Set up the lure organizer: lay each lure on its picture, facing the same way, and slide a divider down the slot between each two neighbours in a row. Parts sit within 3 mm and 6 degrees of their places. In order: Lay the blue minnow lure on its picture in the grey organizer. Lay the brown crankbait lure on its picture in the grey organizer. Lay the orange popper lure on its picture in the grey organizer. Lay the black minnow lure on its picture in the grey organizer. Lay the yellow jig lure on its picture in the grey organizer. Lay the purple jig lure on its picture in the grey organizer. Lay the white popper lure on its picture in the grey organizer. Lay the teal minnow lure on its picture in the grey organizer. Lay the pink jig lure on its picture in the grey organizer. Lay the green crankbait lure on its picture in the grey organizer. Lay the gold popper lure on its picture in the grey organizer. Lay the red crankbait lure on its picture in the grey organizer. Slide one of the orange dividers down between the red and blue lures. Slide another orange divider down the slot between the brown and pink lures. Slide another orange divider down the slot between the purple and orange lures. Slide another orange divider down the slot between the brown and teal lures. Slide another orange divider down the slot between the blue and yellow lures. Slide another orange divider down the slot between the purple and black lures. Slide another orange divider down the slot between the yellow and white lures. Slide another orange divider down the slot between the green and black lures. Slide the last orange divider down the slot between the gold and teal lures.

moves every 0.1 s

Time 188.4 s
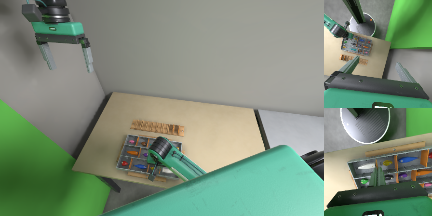C551 R498692308500600499401501517001e572658256 L430572345495596473400498510110e394496278 E481550

R500501499
R500504499
R500505499
R500505499
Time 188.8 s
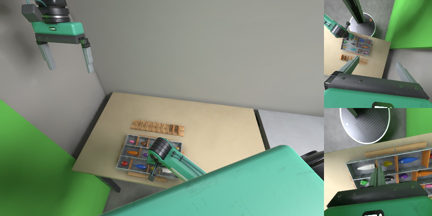C551 R498694308500600499401500517001e572658256 L430572345495596473400498510110e394496278 E481550

R501504499
hold
R500500499
hold
hold
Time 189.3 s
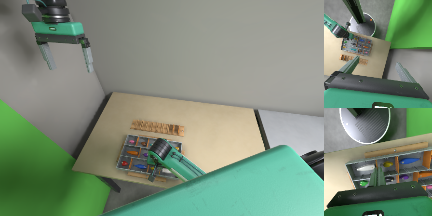C551 R498695308501600499401501517001e572658256 L430572345495596473400498510110e394496278 E481550

R500503499
R500508499
R501510499
R501509499
